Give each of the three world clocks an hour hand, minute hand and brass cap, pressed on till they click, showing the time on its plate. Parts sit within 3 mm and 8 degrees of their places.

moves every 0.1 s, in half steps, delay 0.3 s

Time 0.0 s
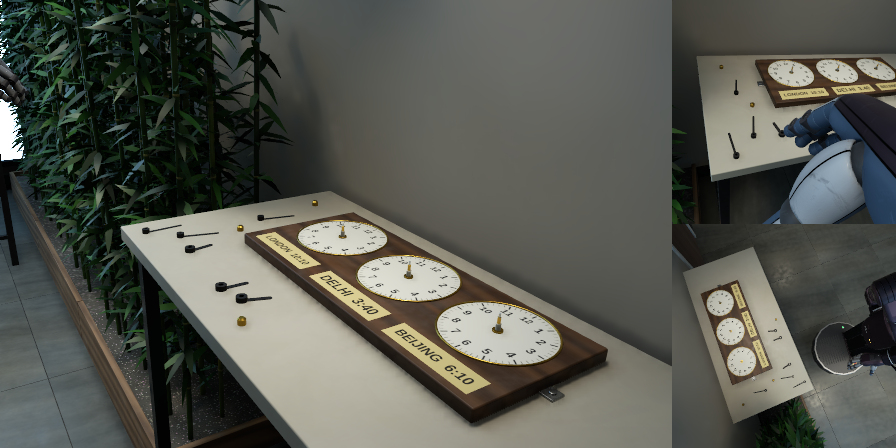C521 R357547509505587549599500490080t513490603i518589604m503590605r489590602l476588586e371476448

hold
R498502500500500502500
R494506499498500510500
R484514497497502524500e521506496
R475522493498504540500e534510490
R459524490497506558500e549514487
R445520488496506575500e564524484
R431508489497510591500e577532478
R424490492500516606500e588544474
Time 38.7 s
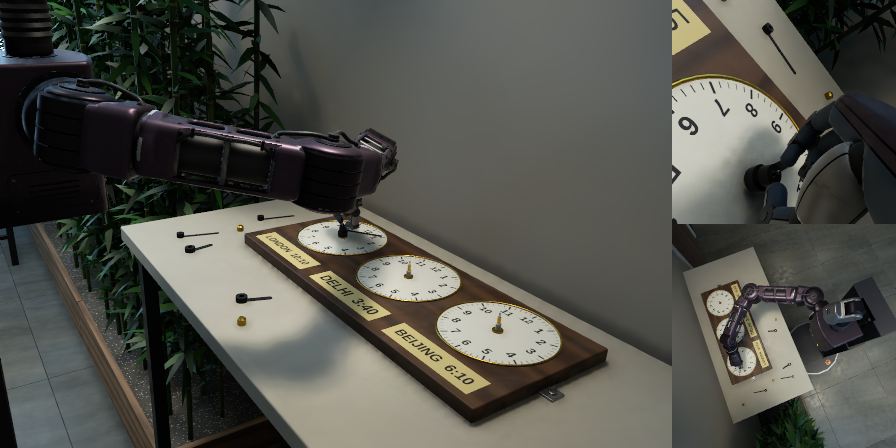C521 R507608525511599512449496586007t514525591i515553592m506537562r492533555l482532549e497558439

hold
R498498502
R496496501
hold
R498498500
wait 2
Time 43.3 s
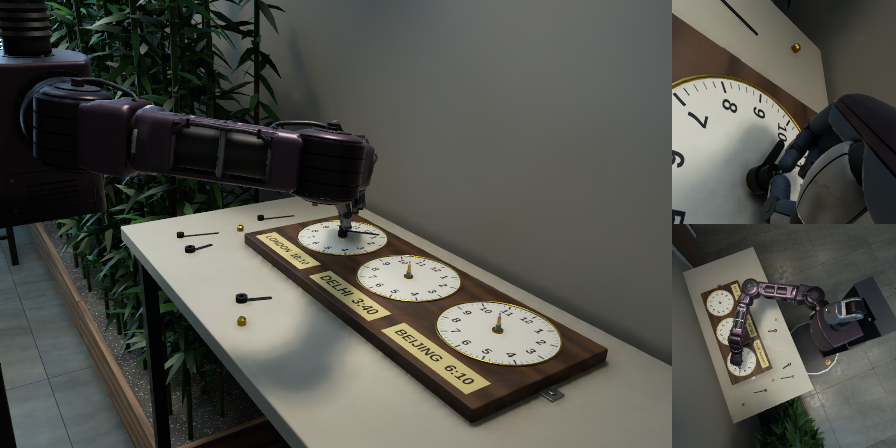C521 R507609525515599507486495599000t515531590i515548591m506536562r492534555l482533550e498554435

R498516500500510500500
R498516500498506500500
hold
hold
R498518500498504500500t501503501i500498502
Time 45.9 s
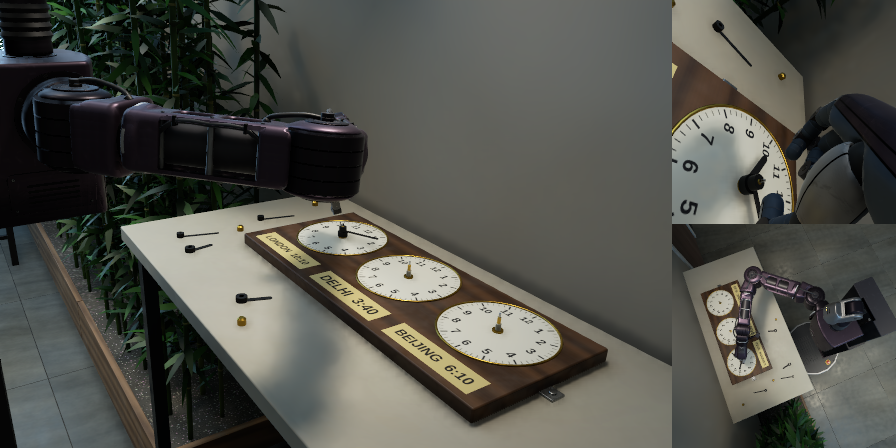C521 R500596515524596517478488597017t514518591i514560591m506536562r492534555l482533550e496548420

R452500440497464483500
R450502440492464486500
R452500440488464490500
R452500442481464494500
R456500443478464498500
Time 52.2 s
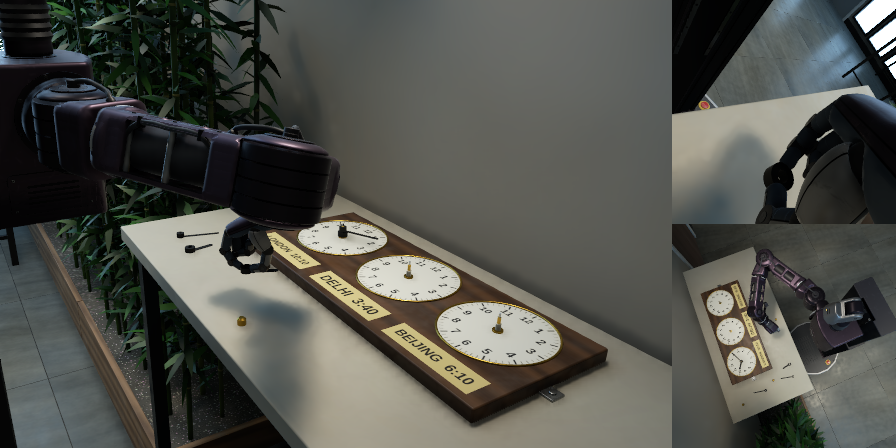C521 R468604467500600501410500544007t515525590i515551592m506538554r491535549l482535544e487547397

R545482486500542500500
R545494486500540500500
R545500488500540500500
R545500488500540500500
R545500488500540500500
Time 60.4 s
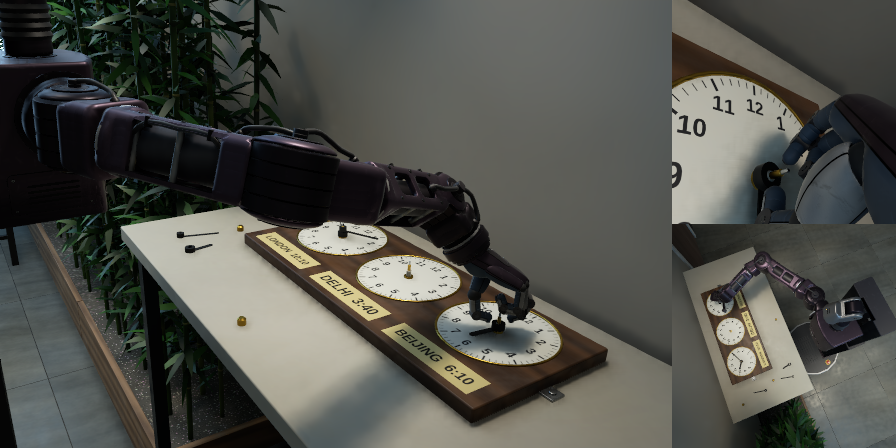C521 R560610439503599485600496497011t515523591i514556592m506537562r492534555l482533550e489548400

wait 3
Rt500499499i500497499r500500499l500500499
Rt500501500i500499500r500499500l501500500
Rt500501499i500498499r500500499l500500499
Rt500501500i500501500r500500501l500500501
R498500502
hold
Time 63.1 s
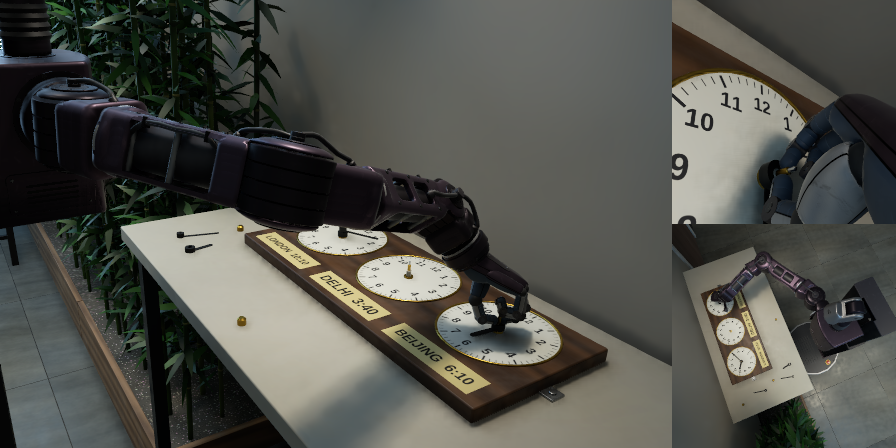C521 R560612440505599486600496502000t514532588i516548589m506537559r492534553l482533548e489549399

R498532502
hold
hold
Rm500500499r500501499l500500499
hold
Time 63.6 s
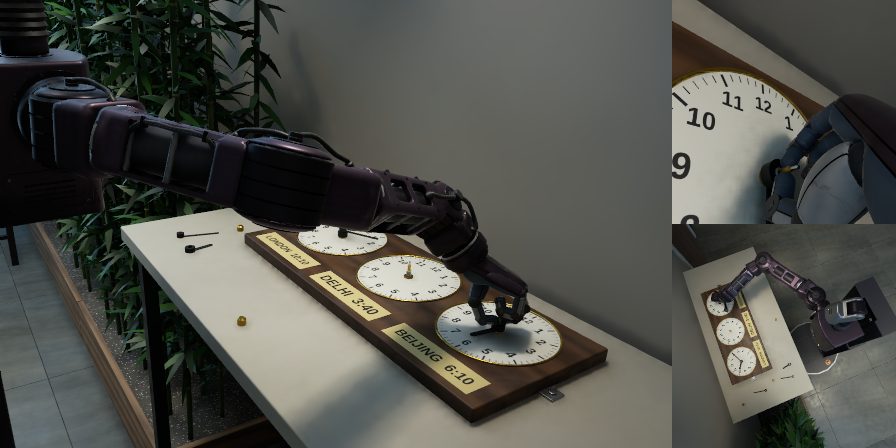C521 R560612440506599487600495502000t514533587i516548588m506537556r492534551l482534546e489549400

hold
R498522500t501500501i500500501
R498510502t500501500i500499500m500500501r500499501l500500501
R498490502t500498500i500502500
R497468506498498500500t500495502i500504501
R488440512503496496500t500491503i499507502m500500501r500500501l500500501e493474482
R475428524507490493500t500491503i499506502m500500503r500500502l500500501
R463432536512484488500i499505502m500500504l500500501
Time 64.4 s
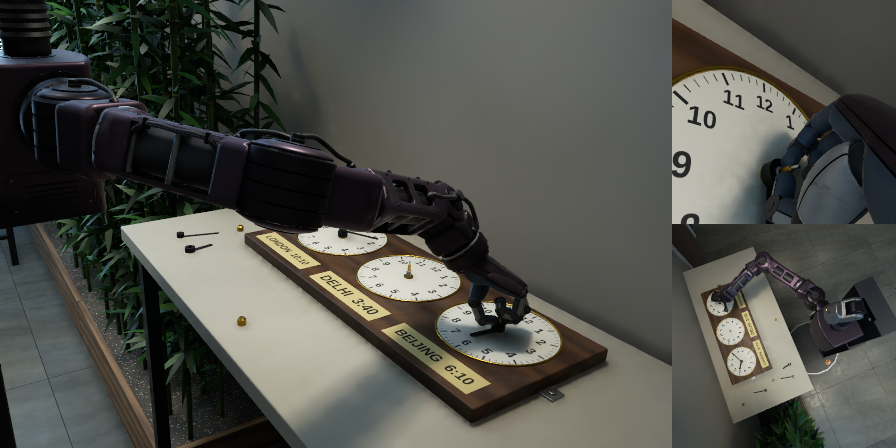C521 R560612439504599486600496502000t514532586i516549588m506537556r492534551l482534546e489549399

R452446550515478485500i499503502m499500504r500500502l500500501
R444464561516474481500t500498501r500500503l501499503
R438480568516472481500m500500502
R433492573516468481500m500500501
R431498576516466481500l500500501
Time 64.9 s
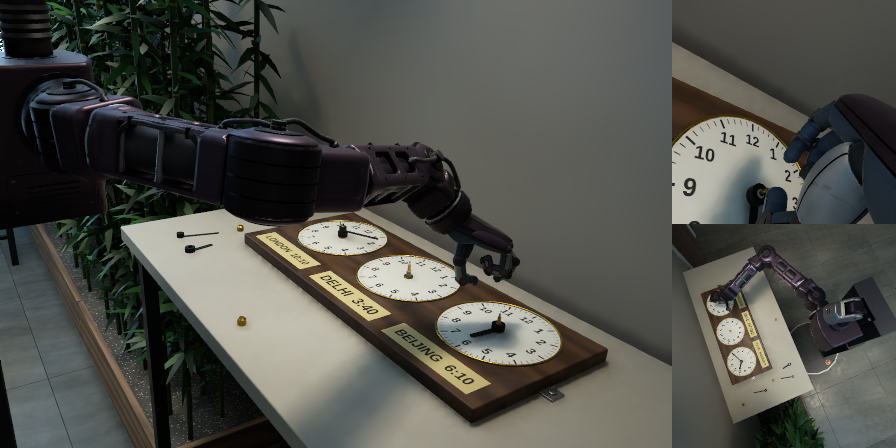C521 R554597447513599495598488512012t514522590i515557591m506537560r492534553l482534547e485545393

R430502578512468480500
R427502584510466480500
R426500588508466481500e515506519
R424500589503466482500
R424500589499466484500
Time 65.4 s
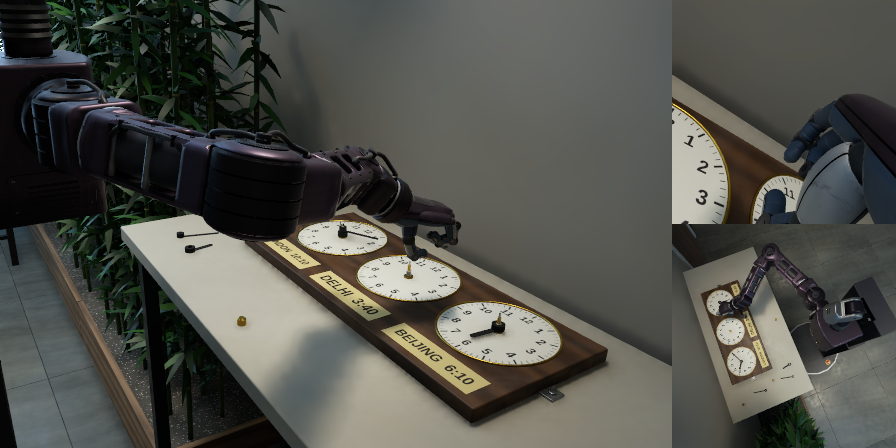C521 R538595465530595513588468535014t514521590i514558591m505537562r492534555l482533550e482547389

R422502591496466487500
R422500591494466489500e534508559
R424500591492468488500e536504568
R426498592488468490500e536500580
R424500591485468491500e534496590
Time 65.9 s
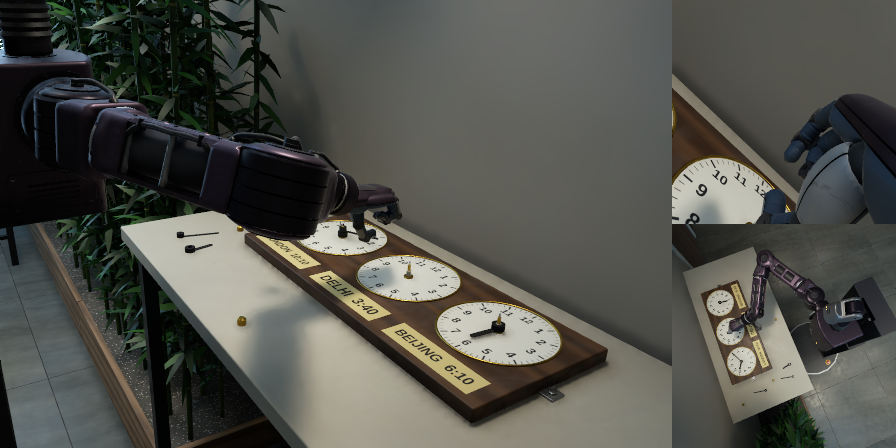C521 R521595486538589524570456555014t514521590i514558591m505537562r492534555l482533550e487550397

R424500591481468492500
R424498591481470492500
R421498593479470492500
R421498593477470492500e507478623
R423498593475470491500e498468626
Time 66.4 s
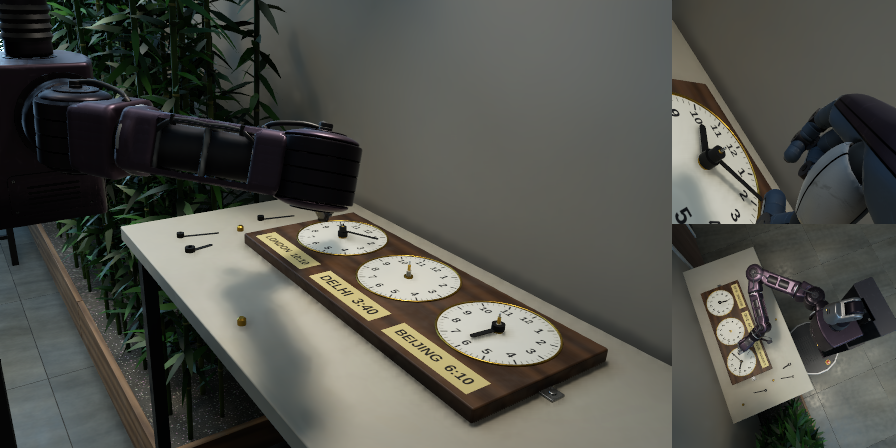C521 R500595511538589526545458579014t514521590i514558591m505537562r492534555l482533550e496550419

R424498591475470491500
R422502591476470489500e474468625
R422502589476470489500e465466620
R424512587474472487500e456472616
R427520584476474487500e447486610
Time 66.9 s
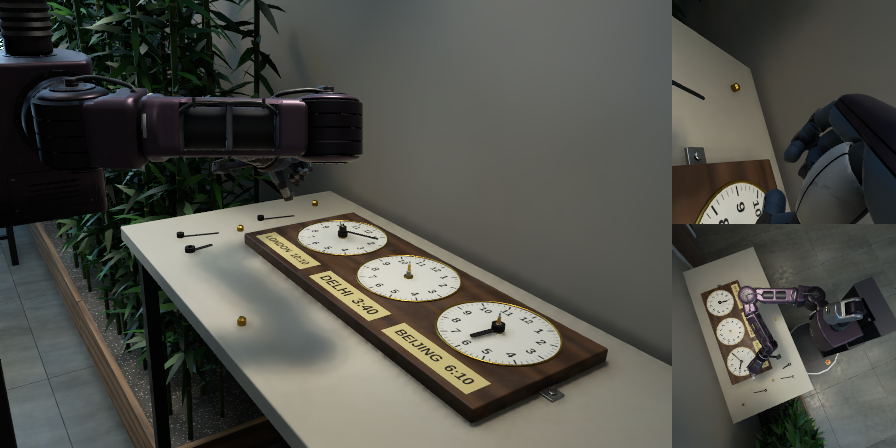C521 R481595534540590517519474595014t514521590i514558591m505537562r492534555l482533550e497544451

R437534574480478488500
R450544558483482491500
R469546537489488494500
R480542519494492497500
R491530506
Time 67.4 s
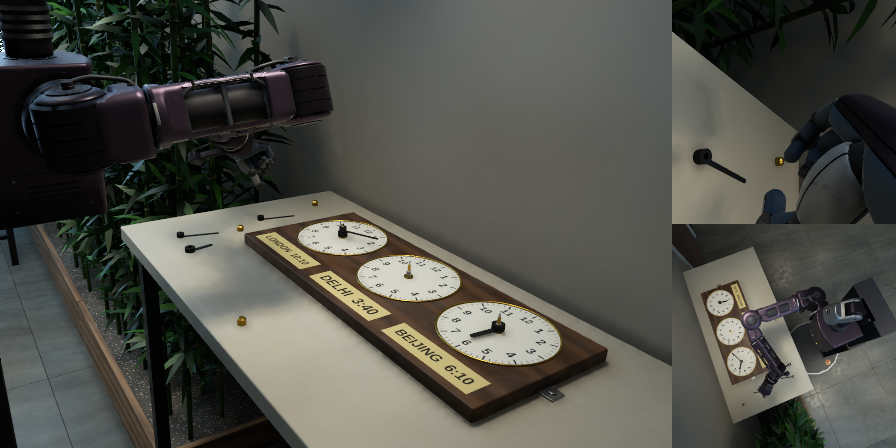C521 R463599555546588508494494600014t514521590i514558591m505537562r492534555l482533550e485539480

R498520502
R500510500
hold
hold
hold
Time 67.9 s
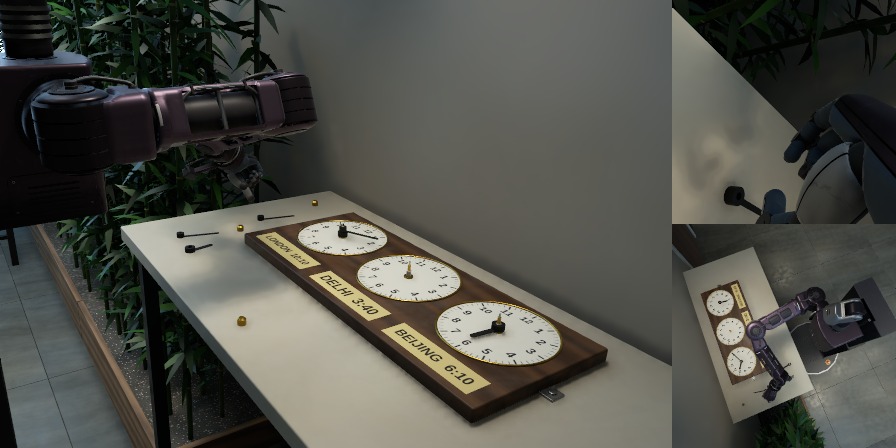C521 R458608561548587506488500599014t514521590i514558591m505537562r492534555l482533550e481545486

R502508498
R507520497
R513534494e503520494
R517540495500502498500e503520494
R515536497
R511528498
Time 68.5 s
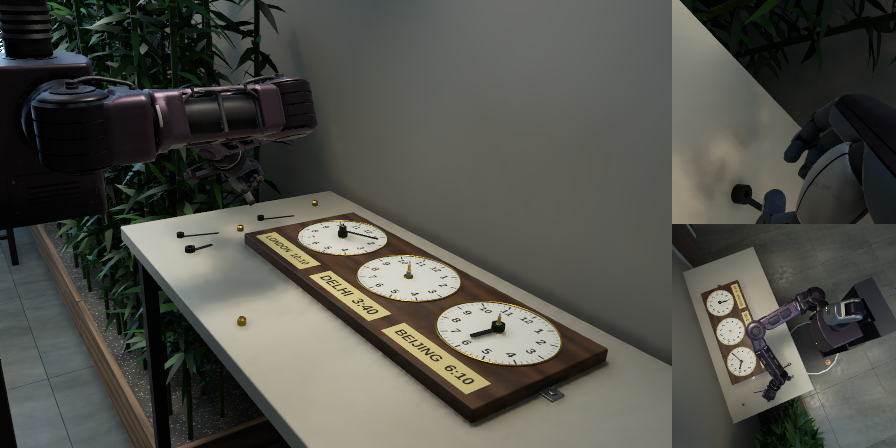C521 R459611560548587506488500599014t514521590i514558591m505537562r492534555l482533550e481547486

R508516500
R504512501
hold
hold
hold
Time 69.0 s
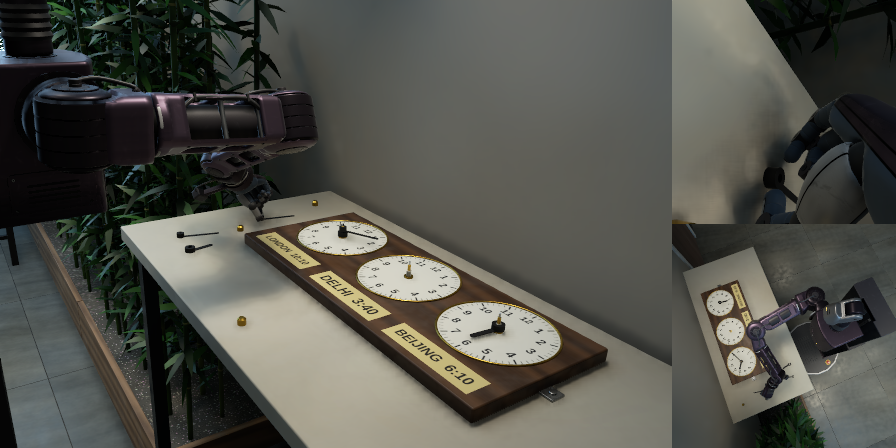C521 R463619560549587506489500599014t514521590i514558591m505537562r492534555l482533550e481551485

Rt501505500i501495500
hold
Ri500495500
Rt500502500i500495500
Ri500495500
Rt500497500i501495500
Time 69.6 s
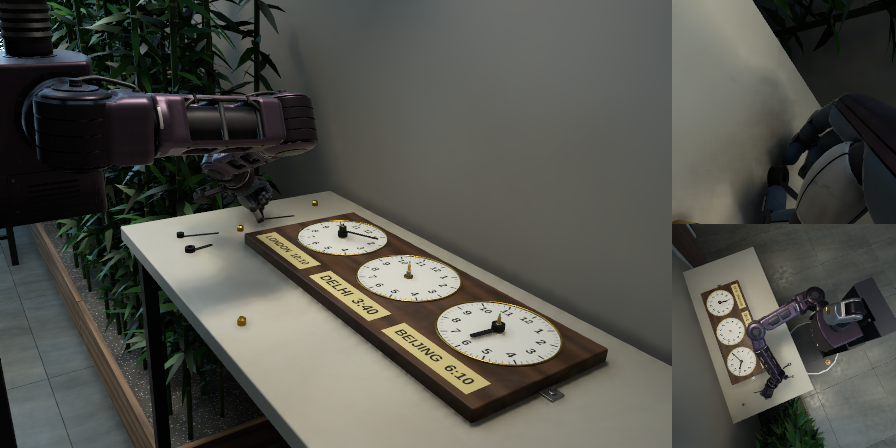C521 R463619560549587506489500599009t514524591i515554591m505537562r492534555l482533550e481552485

Rt500498500i500499500
Rt500502499i500499499m500500499r500500499l500500499
Rt500506498i500496498m500500497r500500497l500500498
Ri501496498
Rm500500497r500500497l501500498
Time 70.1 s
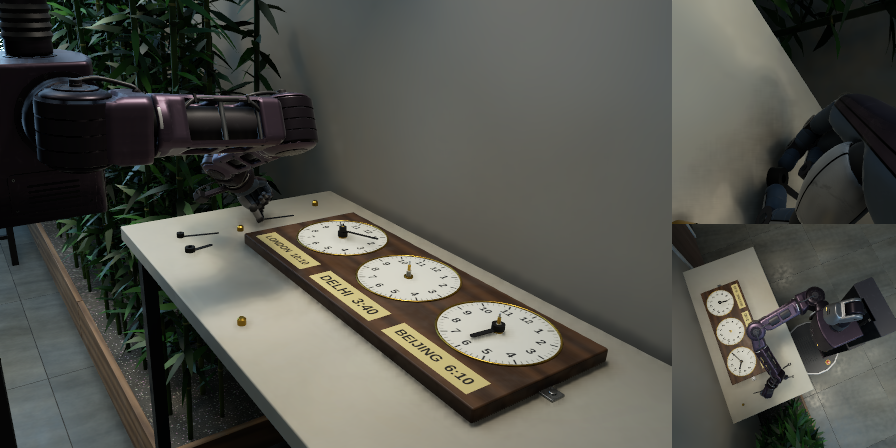C521 R463619560549587506489500599006t515524591i515549592m505537562r492534555l482533550e481552485

Ri501496498m500500497l501500498
Rt501504499r500500498
Rm500500497r500500498l500500498
hold
R498498500
